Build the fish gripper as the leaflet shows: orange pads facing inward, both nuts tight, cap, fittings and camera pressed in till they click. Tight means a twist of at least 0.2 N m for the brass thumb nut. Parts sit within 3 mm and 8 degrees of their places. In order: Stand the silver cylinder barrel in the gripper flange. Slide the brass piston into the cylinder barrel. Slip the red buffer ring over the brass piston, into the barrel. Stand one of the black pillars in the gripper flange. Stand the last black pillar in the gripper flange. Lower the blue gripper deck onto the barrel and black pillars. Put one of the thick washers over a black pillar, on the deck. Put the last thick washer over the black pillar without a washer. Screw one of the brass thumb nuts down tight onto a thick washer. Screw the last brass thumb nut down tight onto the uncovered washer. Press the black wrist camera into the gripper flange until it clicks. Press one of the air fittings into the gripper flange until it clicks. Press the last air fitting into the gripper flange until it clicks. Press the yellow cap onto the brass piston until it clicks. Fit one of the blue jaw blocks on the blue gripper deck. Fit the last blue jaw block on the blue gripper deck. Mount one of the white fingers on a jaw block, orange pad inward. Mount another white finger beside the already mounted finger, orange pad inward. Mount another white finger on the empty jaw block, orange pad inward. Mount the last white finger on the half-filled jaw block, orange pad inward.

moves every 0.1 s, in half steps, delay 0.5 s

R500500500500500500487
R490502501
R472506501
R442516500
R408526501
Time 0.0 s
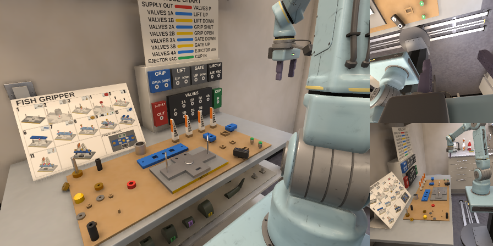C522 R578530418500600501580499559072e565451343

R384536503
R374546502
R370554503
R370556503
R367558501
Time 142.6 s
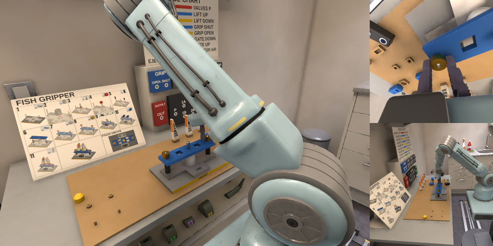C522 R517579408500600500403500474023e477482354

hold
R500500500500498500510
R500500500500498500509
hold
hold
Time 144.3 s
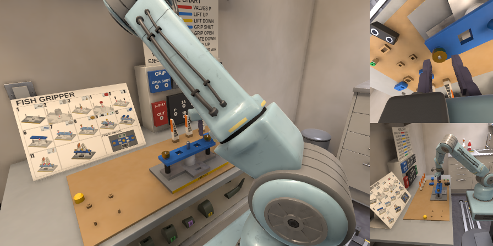C522 R518572408500600500405500470039e481477351

R532524503498394500500
R532530503500394500500
R532536503500396500500
R532536503498396500500
R530532503498398500500
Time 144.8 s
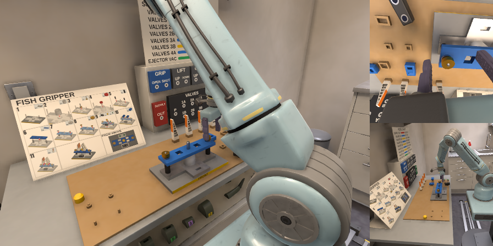C522 R525573409500600500455500411069e497470355

R530526503498402500500
R522516502500426500500
R514510501500452500500
R506504499500476500500
hold
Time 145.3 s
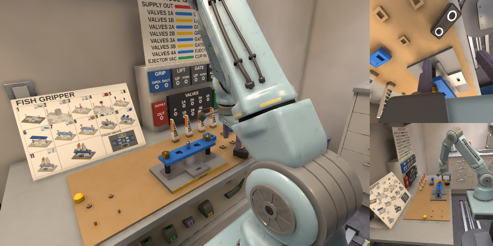C522 R534582410500600500552500414069e515469363

R500500500
hold
hold
R502510496500502500500
R501522494500504500500
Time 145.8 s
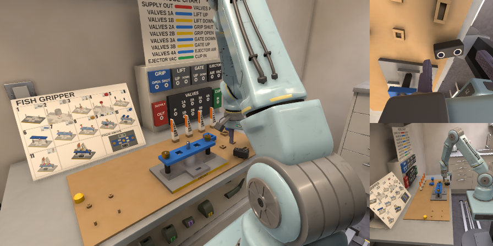C522 R538585411500600500587500450069e522469366

R499536494
R500544496
R504534498
R506518497
R504508498
hold
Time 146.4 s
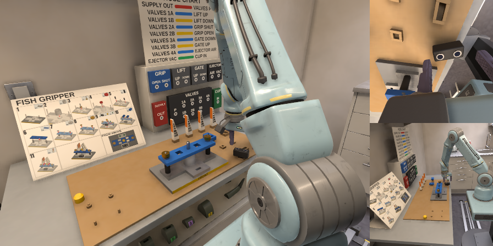C522 R538589410500600500586500449069e522471368

hold
hold
R500500500500500500476
hold
hold
